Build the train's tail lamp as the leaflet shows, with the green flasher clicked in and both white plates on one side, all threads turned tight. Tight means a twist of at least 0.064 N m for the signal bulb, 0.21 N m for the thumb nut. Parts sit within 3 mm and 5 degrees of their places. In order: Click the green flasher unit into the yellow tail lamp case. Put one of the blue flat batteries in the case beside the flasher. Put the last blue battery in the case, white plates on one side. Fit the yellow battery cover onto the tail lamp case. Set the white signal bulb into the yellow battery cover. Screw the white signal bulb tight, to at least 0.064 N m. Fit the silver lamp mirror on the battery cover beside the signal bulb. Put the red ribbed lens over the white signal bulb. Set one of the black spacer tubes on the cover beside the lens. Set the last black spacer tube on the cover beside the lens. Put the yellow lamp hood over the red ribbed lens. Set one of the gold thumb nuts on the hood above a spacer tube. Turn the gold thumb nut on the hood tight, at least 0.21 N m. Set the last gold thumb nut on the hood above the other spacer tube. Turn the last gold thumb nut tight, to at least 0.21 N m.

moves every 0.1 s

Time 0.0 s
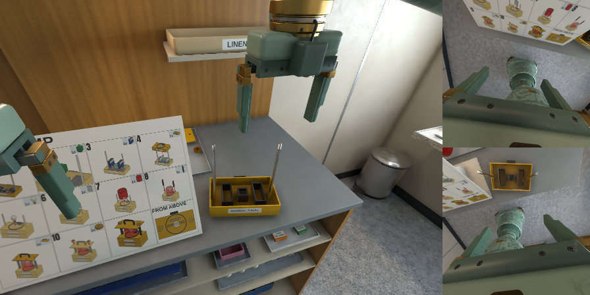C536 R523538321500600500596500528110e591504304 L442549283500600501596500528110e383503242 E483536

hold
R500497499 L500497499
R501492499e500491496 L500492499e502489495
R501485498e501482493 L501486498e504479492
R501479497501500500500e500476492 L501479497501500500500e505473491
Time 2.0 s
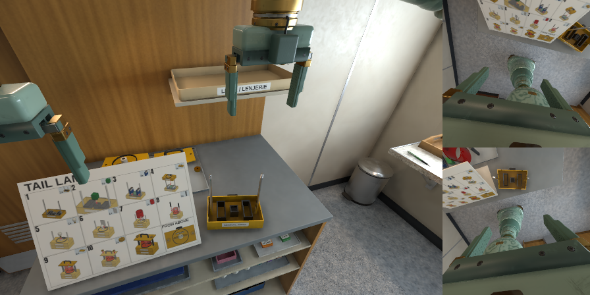C535 R520537335500600501596500528110e584501307 L438549297500600501596500528110e387498245 E483536

Re500493500
R500500500499500500500
hold
hold
R500498499
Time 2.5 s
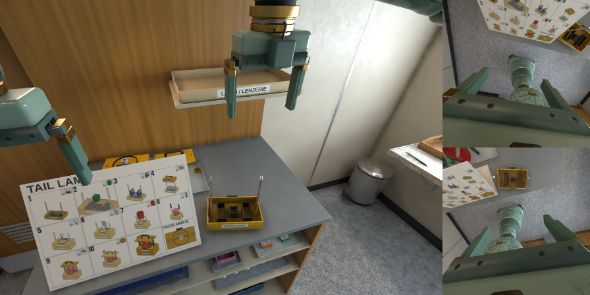C536 R519539335500600500596500528110e584500307 L438550298500600501596499528110e387498246 E483536

B500500499
B501502493
B503505482
B506509471
B508512460
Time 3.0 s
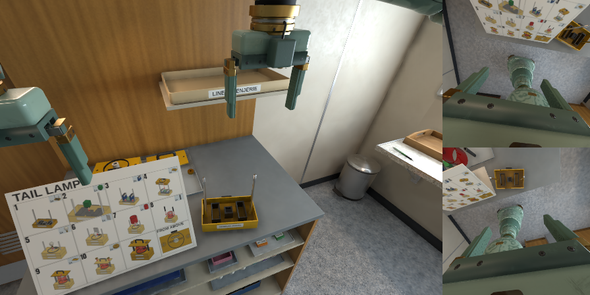C535 R519539335500600500596500528110e584500307 L438550298500600501596499528110e387498246 E483536

B510514451
B512516442
B514518435
B515520428
B516521424
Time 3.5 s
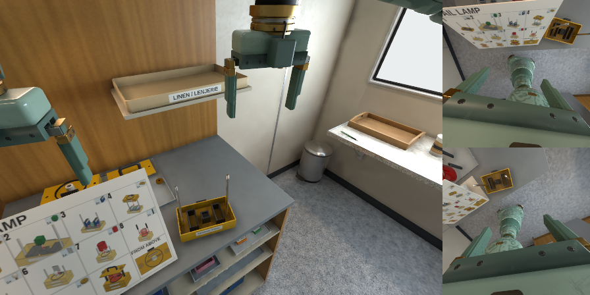C536 R519539335500600500596500528110e583500309 L438550298500600501596499528110e387498242 E483536

B517522421
B517522421
B516522421
B516522422
L500499499 B515521426
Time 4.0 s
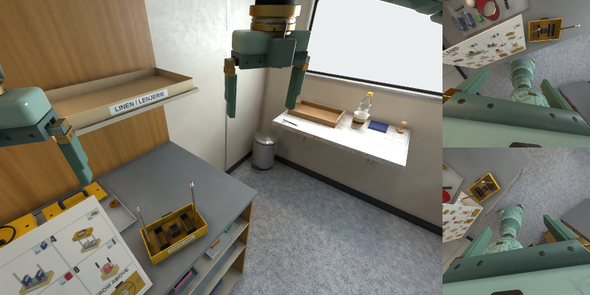C535 R519539335500600500596500528110e583500309 L438550298500600501596499528110e387498242 E483536

B514519431
B513517439
B511515447
B509512456
B507509466
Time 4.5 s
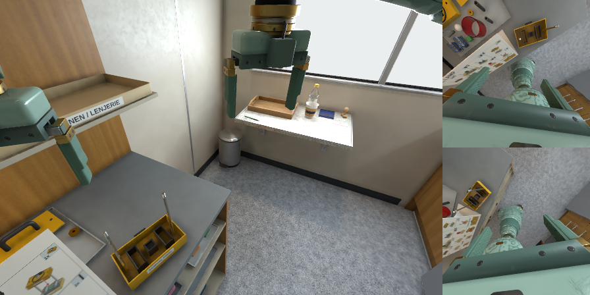C536 R519539335500600500596500528110e584500308 L438550298500600501596499528110e387498244 E483536

B505507477
B502504488
hold
hold
hold
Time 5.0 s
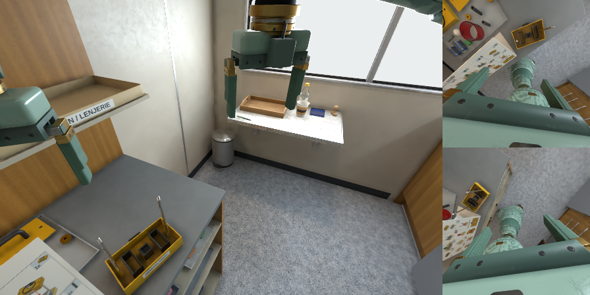C535 R519539335500600500596500528110e584500307 L438550298500600501596499528110e387498246 E483536

hold
hold
hold
hold
E503501
E519504
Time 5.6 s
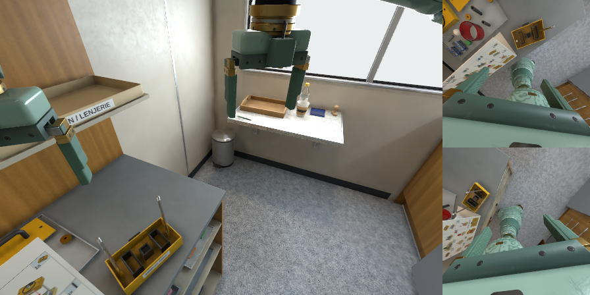C536 R520539335500600500596500528110e584500307 L438550298500600501596499528110e387498246 E484536

E548509
E582515
E612521
E631524
E637526
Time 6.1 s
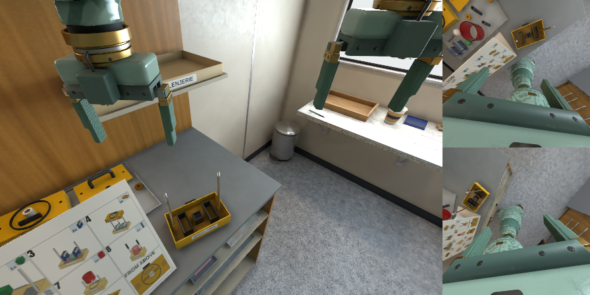C540 R562537319500600500599500486110e609499266 L472548318501600501599499486110e404496292 E508540

E628524
E605520
E571513
hold
hold
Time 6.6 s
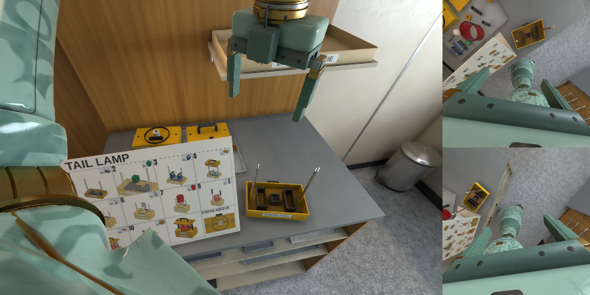C546 R598535277500600500579500438110e613497208 L520546322501600500579499438110e448494333 E538546

hold
hold
hold
hold
R500500500500502500500 L498501501500500500460
R500504502498510500500 L492507507500502500460
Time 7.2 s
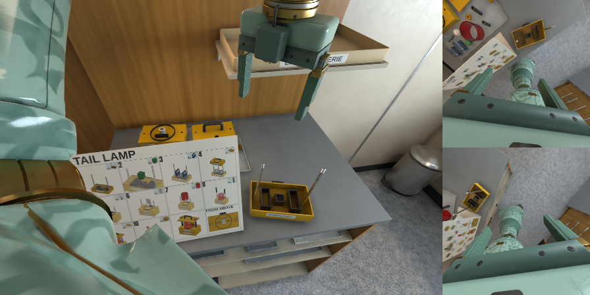C546 R599535275500600500576500435110e612497206 L521547322501600501577499436081e449494334 E539546

R501507505496519500500 L484514515500505500460
R501510507494527500500 L474522523500508500475
R501512508493531500500 L468527529501509500500
R502513508493533500500 L465529531501510500500
R502512508493532500500 L466529530501510501500
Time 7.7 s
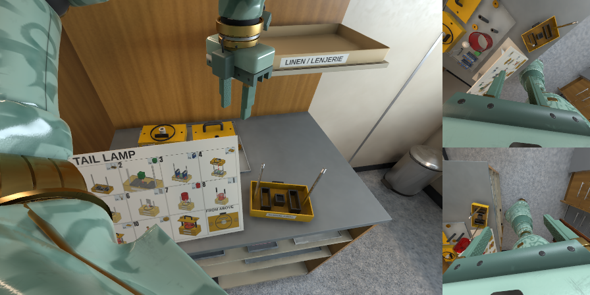C546 R600541279496599489532490406110e611498213 L506560336502600501566500425045e435507339 E539546

R502513508492532500500 L466529530501510501500
R501513508492532500500 L466529530501511501500
R501512509493533499500 L465530530500511500500
R501512508493533499500 L465531528500510500500
R500512508493532500500 L465532526501510500500
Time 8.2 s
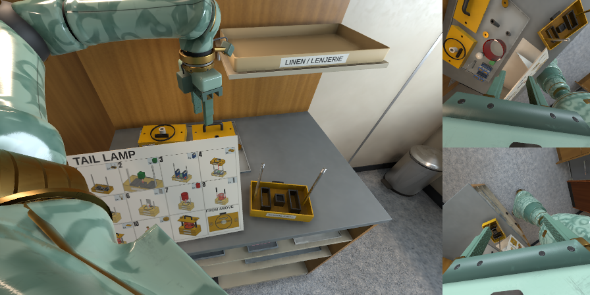C546 R601547284488597480479478405110e610503222 L490575350501600501552500415045e418524337 E539546

R501512509493532500500 L465534524501511501500
R501512509492532500500 L465537521500512501500
R501513509492533499500 L466539517500512501500
R500513510492532499500 L467541513500511500500
R500512510492532500500 L468542510500511500500
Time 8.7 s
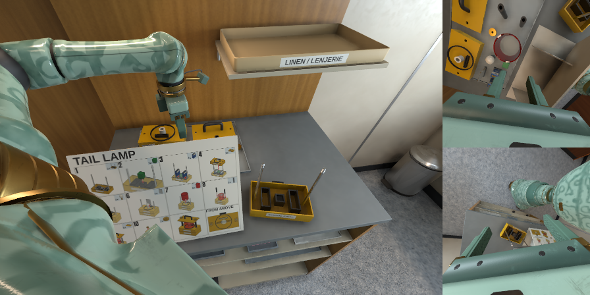C546 R601554289475594477429466438110e610510229 L471595361501600501533501406045e405536331 E539546

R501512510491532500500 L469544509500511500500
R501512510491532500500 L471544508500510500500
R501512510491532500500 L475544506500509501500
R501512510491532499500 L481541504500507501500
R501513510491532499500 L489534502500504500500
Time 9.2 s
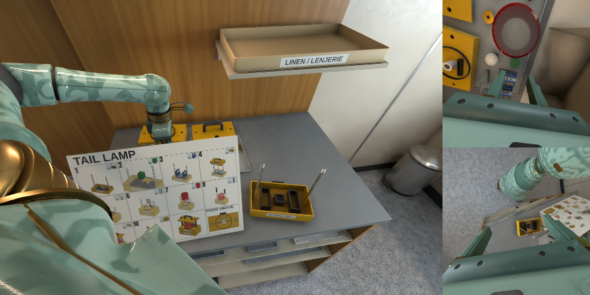C546 R602561295462590481408460495110e611517234 L457619366500600500517500401045e401541327 E539546

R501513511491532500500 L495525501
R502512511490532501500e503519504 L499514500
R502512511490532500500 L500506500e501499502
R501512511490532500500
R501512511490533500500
